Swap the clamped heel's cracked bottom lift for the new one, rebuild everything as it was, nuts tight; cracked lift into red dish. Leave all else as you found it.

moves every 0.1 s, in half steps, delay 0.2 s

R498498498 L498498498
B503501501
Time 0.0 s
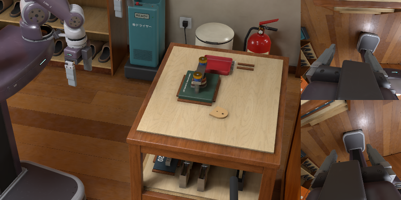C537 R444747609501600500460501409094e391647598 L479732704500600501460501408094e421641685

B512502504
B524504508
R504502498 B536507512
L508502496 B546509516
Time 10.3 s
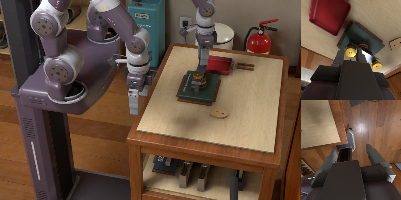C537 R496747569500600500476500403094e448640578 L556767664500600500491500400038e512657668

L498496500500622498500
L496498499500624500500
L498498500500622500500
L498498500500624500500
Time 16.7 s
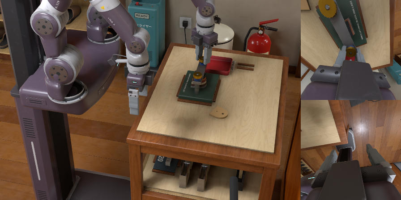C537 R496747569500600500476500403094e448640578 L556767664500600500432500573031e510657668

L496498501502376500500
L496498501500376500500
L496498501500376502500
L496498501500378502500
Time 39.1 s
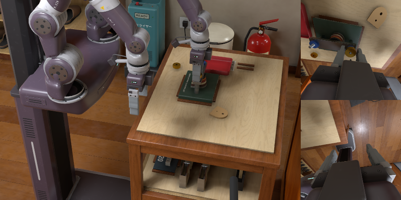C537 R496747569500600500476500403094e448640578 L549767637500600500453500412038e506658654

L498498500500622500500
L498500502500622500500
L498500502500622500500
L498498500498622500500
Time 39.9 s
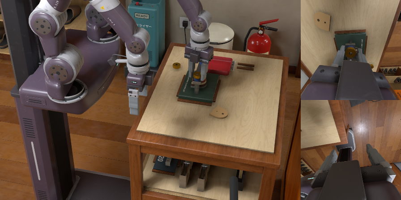C537 R496747569500600500476500403094e448640578 L549767637500600500425500566038e506658654

L500498500500524500500
L498498502500432500500
L498498502500386500500
L498498502500376500500
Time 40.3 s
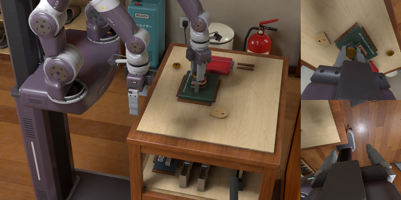C537 R496747569500600500476500403094e448640578 L549767637500600500440500580031e506658654

L498498502500378500500
L498498502502380500500
L498498502502376500500
L498498502502376500500
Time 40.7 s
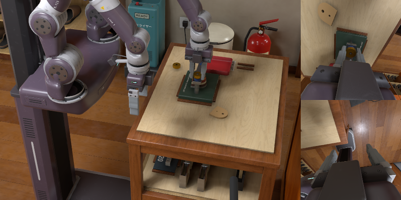C537 R496747569500600500476500403094e448640578 L549767637500600500400500503031e506658654

L498498502500378500500
L498498502500378500500
L496498501500378500500
L496498501502378502500
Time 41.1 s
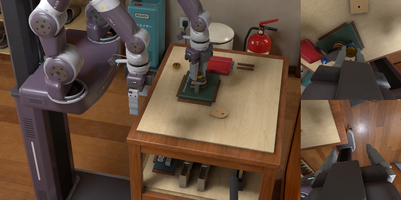C537 R496747569500600500476500403094e448640578 L549767637500600500436500423031e506658654

L496498501502378502500
L496498501500378500500
L496498501500380500500
L496498501502380500500
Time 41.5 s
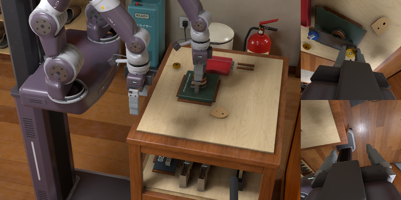C537 R496747569500600500476500403094e448640578 L549767637500600500521500402031e506658654

L496498499502378500500
L496498499502376500500
L496498499500378502500
L496498499500378502500
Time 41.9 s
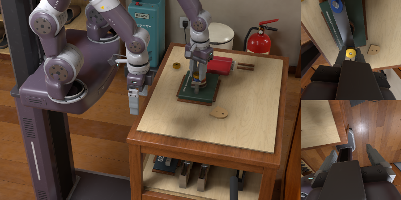C537 R496747569500600500476500403094e448640578 L549767637501600500589499455031e506658654

L496498499502378502500
L498498500502378502500
L498498500500378502500
L498498500500386500500
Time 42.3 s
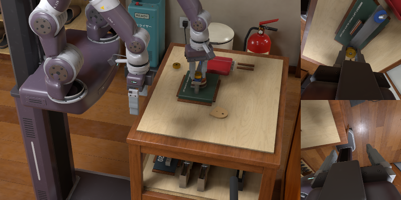C537 R496747569500600500476500403094e448640578 L549767637500600500591500542031e506658654

L498498500500426500500
L498498500500474500500
hold
hold
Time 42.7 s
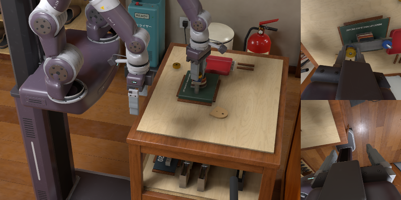C537 R496747569500600500476500403094e448640578 L549767637500600500556500583031e506658654

L498498500500550500510
L498498500500600500507
L498498500500622500500
L498498500498622500500
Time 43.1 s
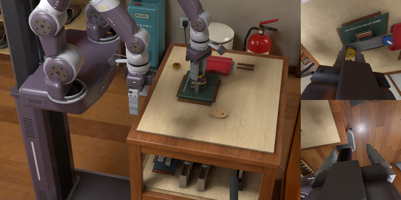C537 R496747569500600500476500403094e448640578 L549767637500600500581500559038e506658654

L498498502498620500500
L498498502500622500500
L500498502500622500500
L500498500500624500500
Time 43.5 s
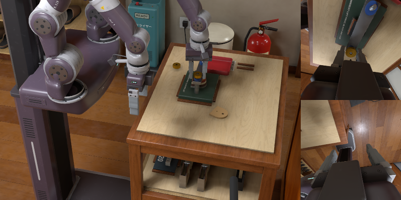C537 R496747569500600500476500403094e448640578 L549767637500600500597500474038e506658654

L498498500500622500500
L496498499500622500500
L498498502500622500500
L498500502500622500500
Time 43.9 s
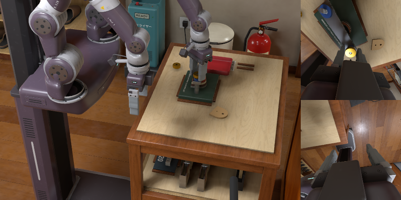C537 R496747569500600500476500403094e448640578 L549767637500600500539500408038e506658654

L498500502500622500500
L498498500500622500500
L500498500498622500500
L500498500500622500500
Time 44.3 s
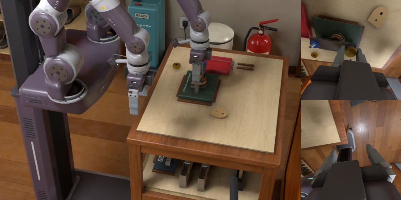C537 R496747569500600500476500403094e448640578 L549767637500600500452500412038e506658654

L498498502500622500500
L498498502500622500500
L498498502500622500500
L498498500500620500500
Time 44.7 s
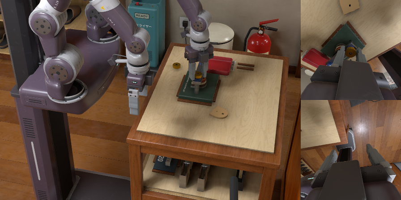C537 R496747569500600500476500403094e448640578 L549767637500600500401500483038e506658654

L498498500500622500500
L498498502498624500500
L498498502498622500500
L498498502500606500483
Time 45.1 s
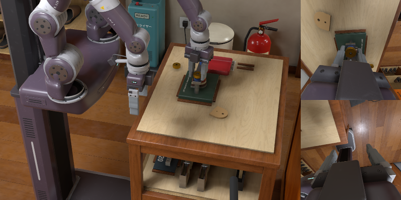C537 R496747569500600500476500403094e448640578 L549767637500600500425500566038e506658654

L498498500500522500500
L498498500500432500500
L498498500500386500500
L498498500500378500500
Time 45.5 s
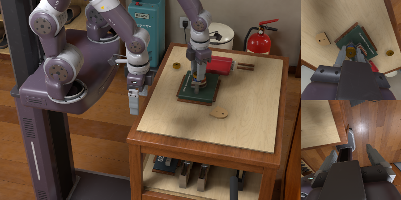C537 R496747569500600500476500403094e448640578 L549767637500600500439500580031e506658654

L498498502502378500500
L498498502502378500500
L498498502502380500500
L498498500502378500500
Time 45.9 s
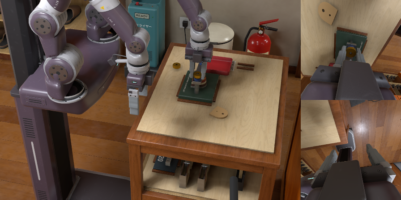C537 R496747569500600500476500403094e448640578 L549767637500600500400500502031e506658654

L498498500500378500500
L498498500500376500500
L498498500500376500500
L498498502500378500500
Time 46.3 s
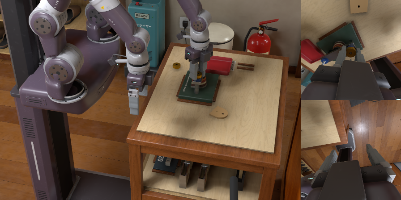C537 R496747569500600500476500403094e448640578 L549767637500600500436500423031e506658654

L498498502500378500500
L498498502500378500500
L498498500500378500500
L498498500500378500500
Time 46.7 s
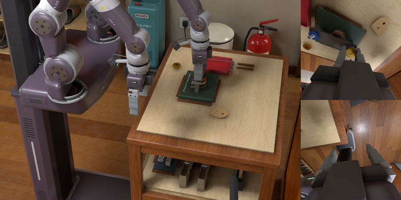C537 R496747569500600500476500403094e448640578 L549767637500600500520500402031e505658654

L498498500500378502500
L498498502500378502500
L498498502502380500500
L498498502502378500500
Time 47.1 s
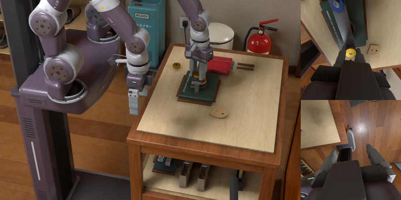C537 R496747569500600500476500403094e448640578 L549767637500600500589500455031e506658654

L498498500500378502500
L498498500500378502500
L498498500500378502500
L498498502500394502510
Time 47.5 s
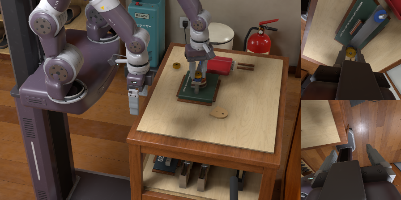C537 R496747569500600500476500403094e448640578 L549767637501600500595500531031e505658654

L498498502500476502507
L498498500500568500500
L498498500500612500500
L496498499500624500500
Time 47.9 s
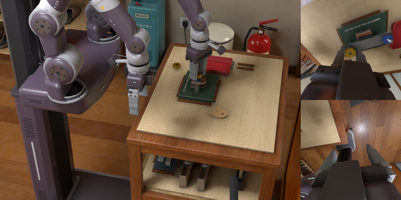C537 R496747569500600500476500403094e448640578 L549766637500600500581500559038e505658654

L498498502500622500500
L498498502500622500500
L498500502500622500500
L498500500498622500500
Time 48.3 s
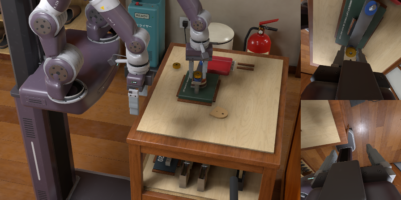C537 R496747569500600500476500403094e448640578 L549766637500600500596500473038e505658654

L498498500498622502500
L498498502500620500500
L498498502500622500500
L498498500500624500500
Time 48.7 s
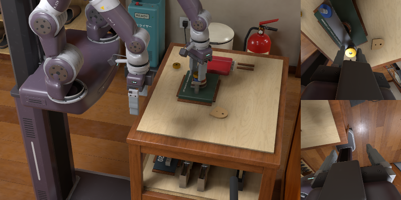C537 R496747569500600500476500403094e448640578 L549767637500600500539500408038e505658654

L498498500500622500500
L498498502500622500500
L498498502498620500500
L500498502498622500500
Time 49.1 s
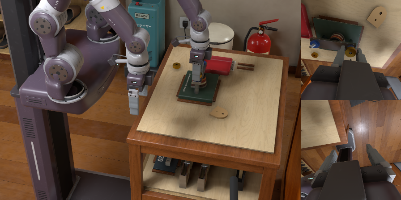C537 R496747569500600500476500403094e448640578 L549766637500600500452500412038e505658654

L500498500500620500500
L498500500500624500500
L498500500500622500500
L498498502498622498500
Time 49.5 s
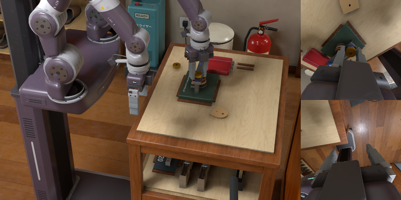C537 R496747569500600500476500403094e448640578 L549767637500600500401500483038e506658654

L498498502498622498500
L498498502500620500500
L498498500500622500500
L498498500498614500500
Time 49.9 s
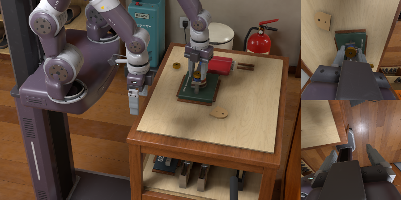C537 R496747569500600500476500403094e448640578 L549767637500600500425500567038e505658654

L498498500498572500500
L498498502500526500500
hold
hold
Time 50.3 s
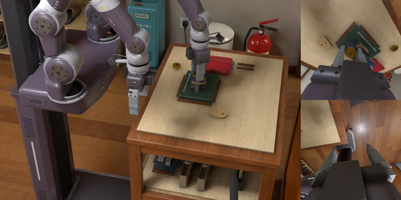C537 R496747569500600500476500403094e448640578 L549766637500600500471500596038e506658654

L498498500500450500483
L498498500500400500500
L498498502500380500500
L498498502502378500500
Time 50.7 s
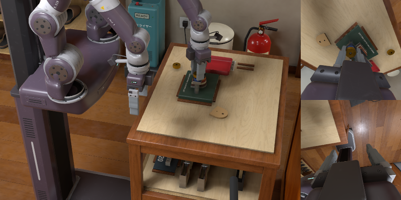C537 R496747569500600500476500403094e448640578 L549766637500600500440500580030e505658654

L498498502502376500500
L498498502502376500500
L498498502502378500500
L498498502500378500500
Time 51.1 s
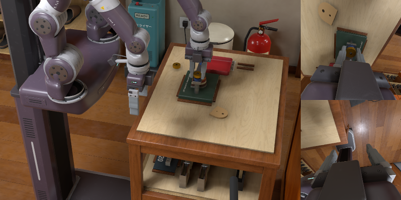C537 R496747569500600500476500403094e448640578 L549766637500600500400500502030e505658654

L498498502500378500500
L498498502500376500500
L498498502500378500500
L496498501500378500500
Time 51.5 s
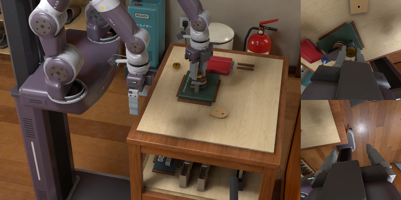C537 R496747569500600500476500403094e448640578 L549766637500600500436500423030e505658654

L496498501500378502500
L496498501500378502500
L496498501502378500500
L496498499502378500500
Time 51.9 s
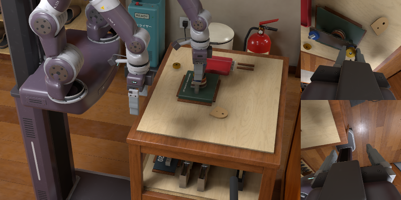C537 R496747569500600500476500403094e448640578 L549766637500600500520500402030e505658654

L496498499500376500500
L498498500500376500500
L498498500500378500500
L498498500500378500500
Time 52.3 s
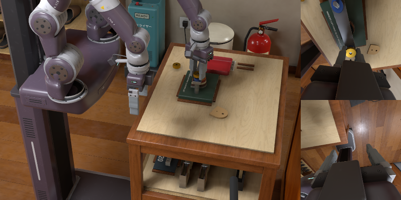C537 R496747569500600500476500403094e448640578 L549766637500600500589500455030e505658654

L498498500500378500500
L498498500500378500500
L498498500500380502500
L498498500500394502510
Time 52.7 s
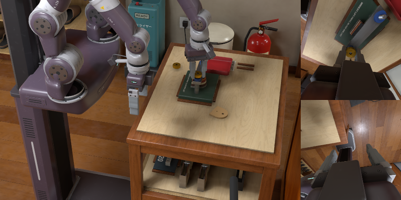C537 R496747569500600500476500403094e448640578 L549766637501600500591500542030e505658654

L498498500500478500508
L498498500500566500500
L498498502500612500500
L498498502500624500500
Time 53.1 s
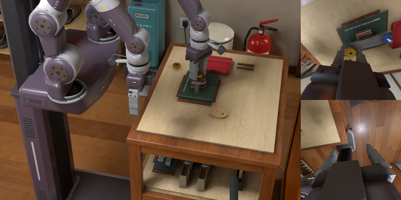C537 R496747569500600500476500403094e448640578 L549766637501600500581500559038e505658654

L498498502500622500500
L498500500500622502500
L498500500500622502500
L498498500498620500500
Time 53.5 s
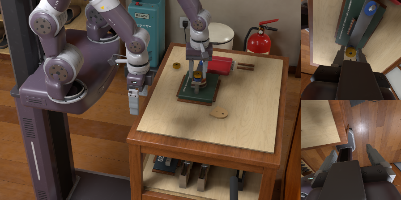C537 R496747569500600500476500403094e448640578 L549766637500600500596500473038e505658654

L498496502498622500500
L498498502500622500500
L498498502500624500500
L498498500498622500500
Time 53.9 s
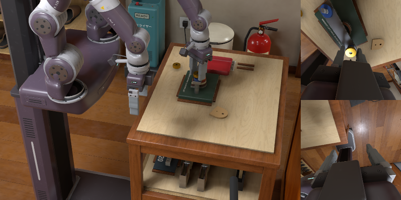C537 R496747569500600500476500403094e448640578 L549766637500600500539500408038e505658654

Re500502500 L498498500498622500500e506494499
L498500502500622500500
L500500502500622500500
L500498500500622500500
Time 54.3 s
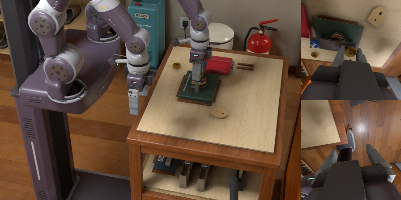C537 R496747569500600500476500403094e448640578 L549766637500600500452500412038e506657654

L498498500498620498500
L498498500498622498500
L498498502500622500500
L498498502500622500500
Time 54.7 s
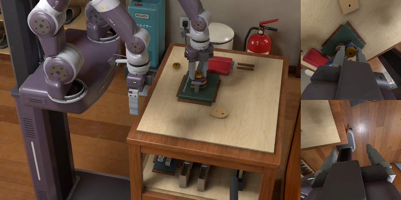C537 R496747569500600500476500403094e448640578 L549766637500600500402500483038e506657654

L498498500500624500500
L498498500500624500500
L498498502498622500500
L498498502498604500483
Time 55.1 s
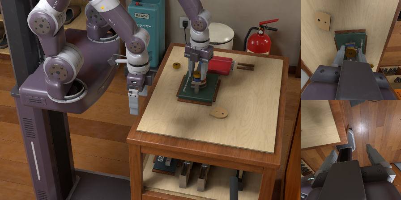C537 R496747569500600500476500403094e448640578 L549766637500600501425499567038e506657654

L500498502500522500500
L498498502500432500500
L498498502500386498500
L498498502502378500500
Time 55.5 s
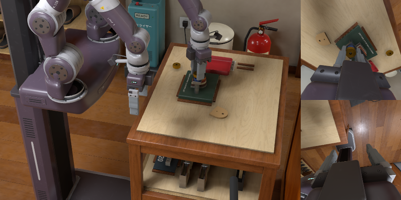C537 R496747569500600500476500403094e448640578 L549766637500600500440500580030e506657654

L498498502502378500500
L498498502500378500500
L498498502500378500500
L498498502502378500500
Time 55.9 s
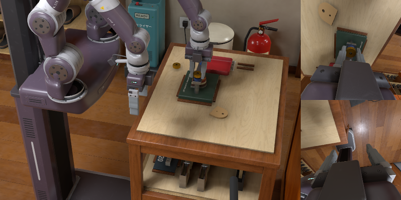C537 R496747569500600500476500403094e448640578 L549766637500600500400500503030e506657654

L498498502502378502500
L498498502500376500500
L498498502500378500500
L498498502500380500500
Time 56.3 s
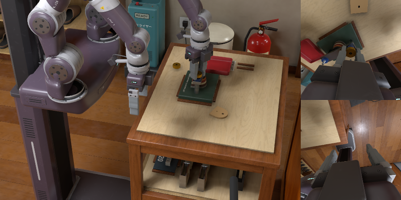C537 R496747569500600500476500403094e448640578 L549766637500600500437500423030e506657654

L496498501500378500500
L496498501500378500500
L496498501500378502500
L496498499500376502500
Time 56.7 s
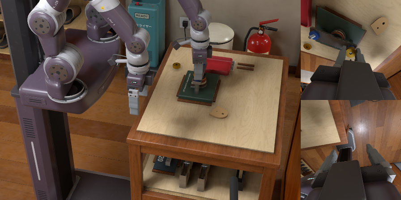C537 R496747569500600500476500403094e448640578 L549766637501600500520500402030e506657654

L496498499502376500500
L496498499502378500500
L496496499500378502500
L498496500500376502500
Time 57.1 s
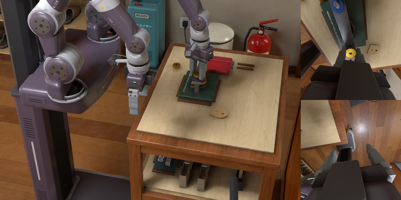C537 R496747569500600500476500403094e448640578 L549766637501600500584500445030e506657654

L498496500500378502500
L498494500500378500500
L498494500500378500500
L498496500502386500500
